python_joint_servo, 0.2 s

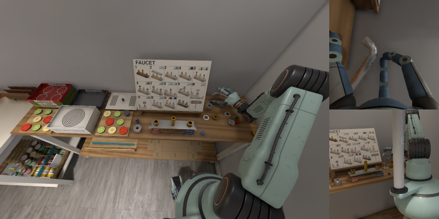R joints 42 55 103 -64 -81 39, 562 -244 110, 93 35 -9, 21 -32 93, 61, tips 0 -102 136, 6 1 145, -6 2 145. Torso joints 289. Base. Camera 43 202 689, 56 -7 -82, -12 -99 0
arm.servo_j([0.735, 0.953, 1.797, -1.113, -1.416, 0.683])
arm.gripper.move(0.061)
arm.move_thumb(0.000, -0.102, 0.136)
arm.move_index(0.006, 0.001, 0.145)
arm.move_middle(-0.006, 0.002, 0.145)
torso.move(0.289)
base.move(0.000, 0.000, 0.000)

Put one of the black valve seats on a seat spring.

arm.servo_j([0.748, 0.954, 1.806, -1.125, -1.425, 0.676])
arm.gripper.move(0.062)
arm.move_thumb(0.000, -0.112, 0.127)
arm.move_index(0.002, 0.001, 0.143)
arm.move_middle(-0.002, 0.001, 0.143)
